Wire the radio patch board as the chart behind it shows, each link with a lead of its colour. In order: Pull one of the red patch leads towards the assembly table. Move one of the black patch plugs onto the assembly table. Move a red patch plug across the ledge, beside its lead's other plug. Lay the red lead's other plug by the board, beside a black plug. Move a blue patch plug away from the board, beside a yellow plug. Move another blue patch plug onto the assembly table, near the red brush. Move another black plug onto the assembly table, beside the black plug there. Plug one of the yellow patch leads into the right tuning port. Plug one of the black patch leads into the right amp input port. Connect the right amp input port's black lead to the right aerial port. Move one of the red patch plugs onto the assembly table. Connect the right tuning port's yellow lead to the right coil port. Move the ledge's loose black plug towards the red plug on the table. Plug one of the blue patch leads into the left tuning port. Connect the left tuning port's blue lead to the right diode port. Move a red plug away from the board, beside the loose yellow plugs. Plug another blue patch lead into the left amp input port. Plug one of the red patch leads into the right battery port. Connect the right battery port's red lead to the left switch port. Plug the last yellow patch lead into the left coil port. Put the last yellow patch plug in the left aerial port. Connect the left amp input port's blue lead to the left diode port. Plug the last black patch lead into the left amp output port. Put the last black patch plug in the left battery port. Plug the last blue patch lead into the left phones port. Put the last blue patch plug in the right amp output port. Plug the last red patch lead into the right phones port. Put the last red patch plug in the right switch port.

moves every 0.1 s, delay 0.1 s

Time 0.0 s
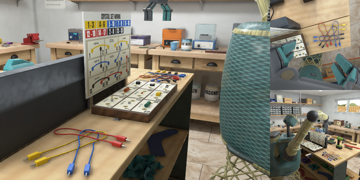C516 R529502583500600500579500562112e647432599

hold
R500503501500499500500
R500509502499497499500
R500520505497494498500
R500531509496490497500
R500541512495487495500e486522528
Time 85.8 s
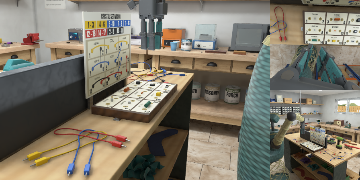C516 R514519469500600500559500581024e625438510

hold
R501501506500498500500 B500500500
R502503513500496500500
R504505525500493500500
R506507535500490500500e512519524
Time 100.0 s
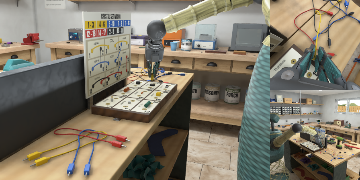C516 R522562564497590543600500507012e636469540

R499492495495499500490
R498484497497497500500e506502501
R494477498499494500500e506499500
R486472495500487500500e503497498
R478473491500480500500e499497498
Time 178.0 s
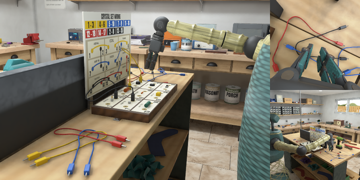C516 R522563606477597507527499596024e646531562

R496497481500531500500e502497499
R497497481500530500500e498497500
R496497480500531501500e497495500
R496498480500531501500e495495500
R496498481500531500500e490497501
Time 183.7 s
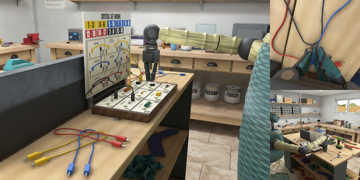C516 R522574582500600501596500472011e640533563

R500480492517491496500
R500483490522488495500e500490499
R499488487525487495500e501493499
R499493485526486497506e501494499
R499499485524487498500e506499500
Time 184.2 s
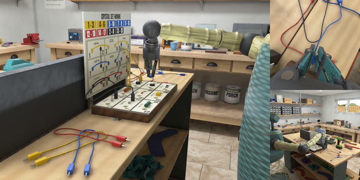C516 R522565576502590543600501494011e640527562

R500504485521489499500
R500509486514492500500
R499509488508495500500
R500505490
R500501491499500500500
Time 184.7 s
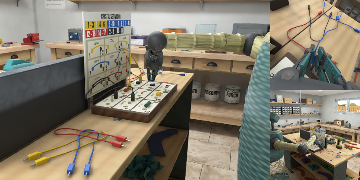C516 R522568570495578563600500507011e641528562

R500496492496500500500
R500493492494500500500
R500490489491500499500
R499490488489500499500
R499492489489500500500
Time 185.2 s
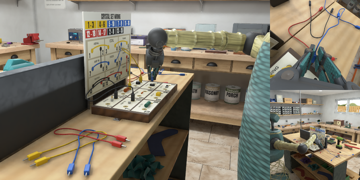C516 R523566567496583555600500507012e642527562

R499494489488500500500
R500495490488500500500
R499495491490500500500
R500494494493500500500e499502500
R500491497496500500490
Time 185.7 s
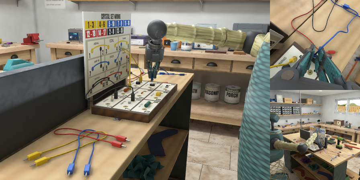C516 R522563562497592539600501507012e642526562

R499483499498498500500
R498472499500495500500
R497461498501490500500e499487498
R496453496500485500500e499487498
R494450494500482500500e498487498
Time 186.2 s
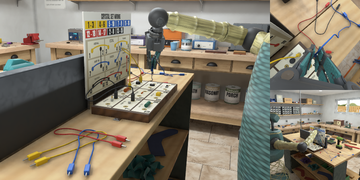C516 R522549562493593537598501518011e642522561

R491452491500480500500
R485463484501480500500
R478475476501480500500
R470488468500480500500e477494500
R466498464500480500500e472497500
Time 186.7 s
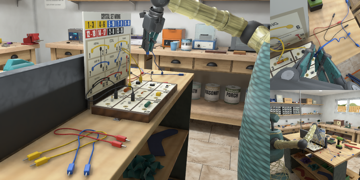C516 R514529553480592532585500552011e638514560

R470510468500480500500e479503501
R478517475500480500500e489508502
R487527485499480501500e501515503
R493536492499480501500e508519503
R496540496500480500500e512523504
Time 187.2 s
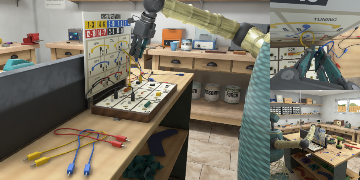C516 R502540539469593522557500582011e630519561

R497538497500481500500
R498534496500485500500
R499528497500490500500
R499518498500495500500
R500511499500498500500
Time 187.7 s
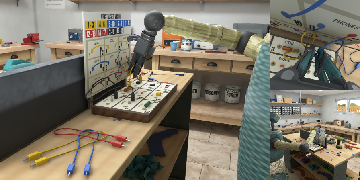C516 R500557538465593514536500593011e634526562

R500504499
hold
hold
R501501499501500504500e507506500
R503502498502500507500e517510501
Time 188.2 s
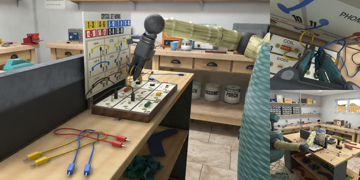C516 R500558538463592514536500593011e636528562

R505503498502500509500
R504503498502500508500
R502503498502500505500
R501502499
R500504500
